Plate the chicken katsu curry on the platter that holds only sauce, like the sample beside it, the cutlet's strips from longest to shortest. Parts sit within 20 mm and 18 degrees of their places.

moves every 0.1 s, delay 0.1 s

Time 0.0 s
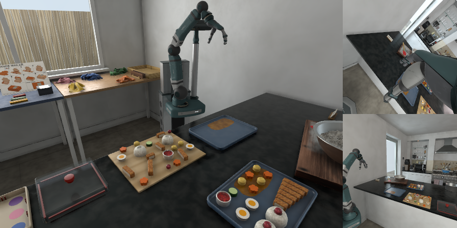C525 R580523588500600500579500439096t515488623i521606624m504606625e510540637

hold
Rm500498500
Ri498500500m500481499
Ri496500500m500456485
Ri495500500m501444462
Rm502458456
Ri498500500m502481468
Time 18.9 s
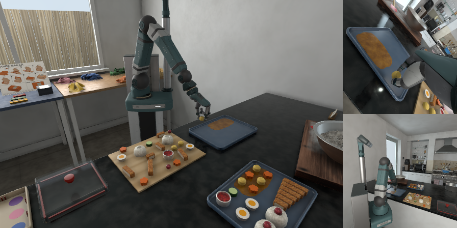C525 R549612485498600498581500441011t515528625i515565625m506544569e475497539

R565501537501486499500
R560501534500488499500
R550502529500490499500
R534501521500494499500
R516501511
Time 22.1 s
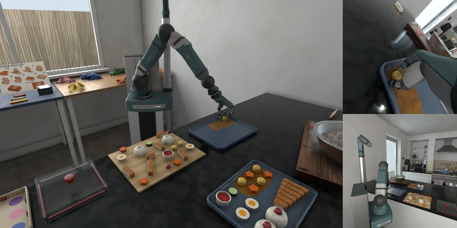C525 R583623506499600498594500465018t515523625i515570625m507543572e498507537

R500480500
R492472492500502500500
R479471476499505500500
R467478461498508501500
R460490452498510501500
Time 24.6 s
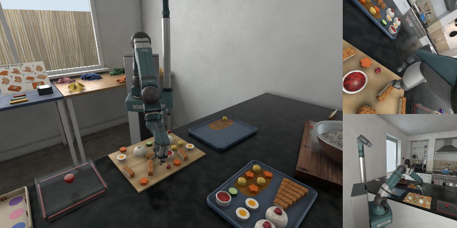C525 R490611392483598493543501410018t515523625i515570625m507543574e467517497

R476500473499503501500
R488500487
hold
hold
hold
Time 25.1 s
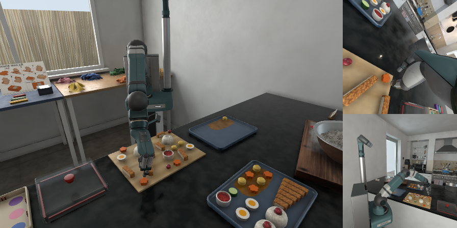C525 R479611380481598492539500408018t515523625i515570625m507543574e464524490

R498505499501505496500t500496500i500504500
R498510498502511492500
R497519498503512491500
R498524498502511493500
R499525499501506496500
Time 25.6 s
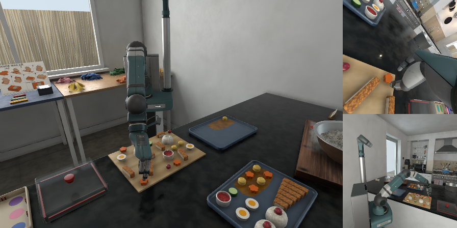C525 R479616379490599497526500403024t515520625i515574625m507543574e463528487

R499520500
R499513500500501500500
R500506500
R500502500500500500500
hold
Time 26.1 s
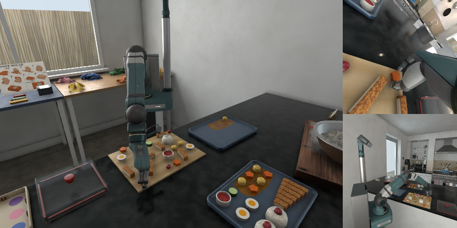C525 R479623379493600498522500402024t515519625i515574625m507543574e463530485

Rt501501500
Rt501501499
Rt501508500i500495500
Rt500506500
R501500500i500495500
Rt500506500i500495500
R500498500t501506500i500495500
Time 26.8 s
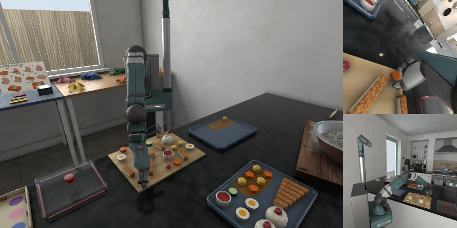C525 R479623379492600498522500402018t515524625i515569626m507543574e463530485

R500487501t501506500i500494500
R502475503t500502499i500498499
R514469517500497500500t500504499i500495499m500500499
R527473534500495500500m500500497
R537484547500493500500t500506499
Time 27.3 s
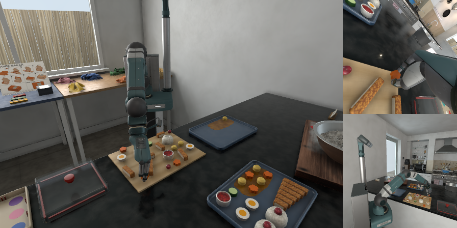C525 R482614384492600498525500403013t515527625i515566626m507543574e465521493

R542495552500491500500i501495499m500500497
R544501555501490500500
R545501555501490500500t500505499m500500497
R546501556501489500500
R546501556501488500500
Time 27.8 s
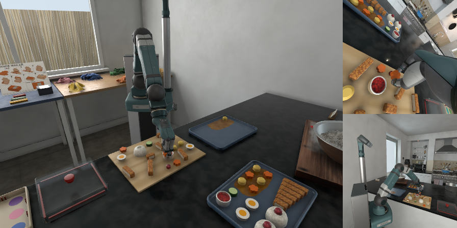C525 R501611408493600496538500408013t515527625i515566626m507544570e469511506

R546501556501488500500
R546501556501488500500
R547501556500487500500
R547501556500486500500
R547501556501486500500
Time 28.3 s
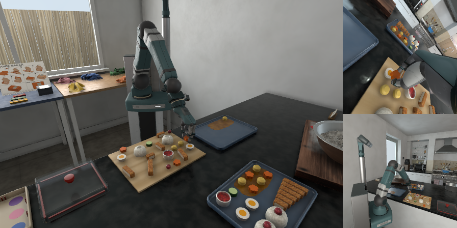C525 R524612436493600495558500418013t515527625i515566626m507543568e474503520

R547501556501486500500
R548501557501485500500
R548501558500484500500
R548501558500484499500
R547501558501485499500
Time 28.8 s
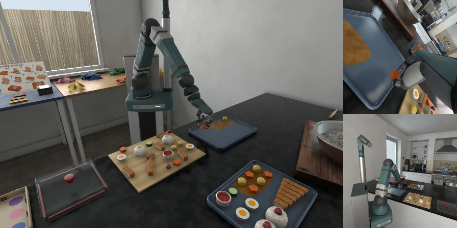C525 R546612464494600493577500437013t515527625i515566626m507543568e479501530

R547501558501485500500
R546501556501485500500
R540501550500487500500
R532501540500490499500
R519500524500494499500
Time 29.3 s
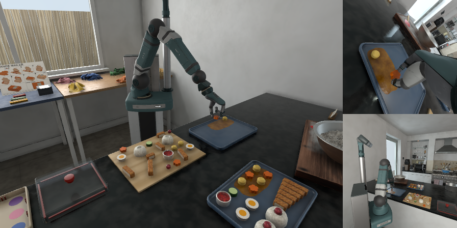C525 R568613491496600493591500459013t515527625i515566626m507543568e485501537

R508500511
hold
hold
hold
hold
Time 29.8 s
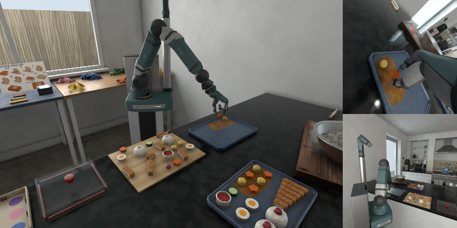C525 R573613498497600493593500464013t515527625i515566626m507543568e487502538

R502510498
R503519497
R502524498
R500522499
R499515500
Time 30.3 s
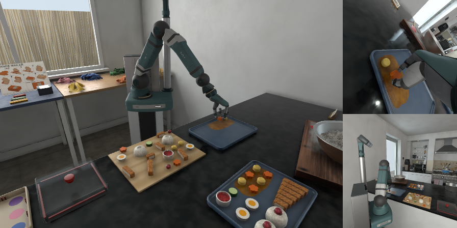C525 R574621497497600493593500464013t515527625i515566626m507543568e493505535

R500507500
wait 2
Rt500504499i500496499
Rt500501500i500499500
Rt500499500i500501500
Rt500497500i500503500
Rt500495500i500505500
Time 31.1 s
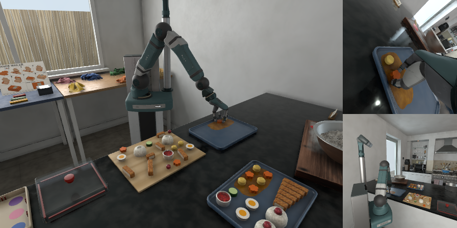C525 R574623497498600493593500464015t515525625i515567626m507543568e494506535

hold
Ri500504500
hold
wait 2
R500498500
R500488500
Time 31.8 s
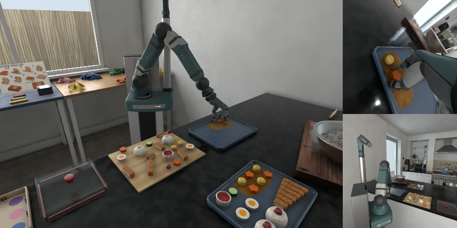C525 R574623497497600493593500464021t514522625i515572626m507543568e494506535

R498477498500501500500t500501500m500500502
R487471488501505500500i500499500m500500504
R474472476501509500500m500500505
R463482465502513499500
R456493458502517499500
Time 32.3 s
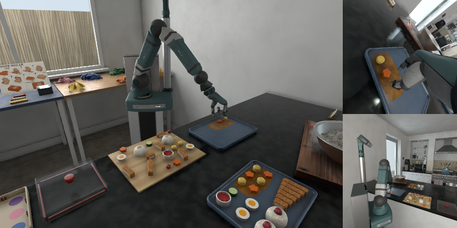C525 R567612491497600494590500456020t515522625i515572626m507543572e483500537

R452499454502518499500m499500501
R451500453502518499500
R451501453502519499500
R451501453502519498500
R450500452501519498500
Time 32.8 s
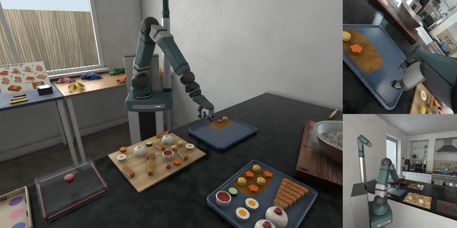C525 R546611471499600499573500432020t515522625i515571626m506543574e476499534

R449500452501518498500
R449500453501518499500
R451501455501517499500
R457500461501515499500
R466501469500512499500
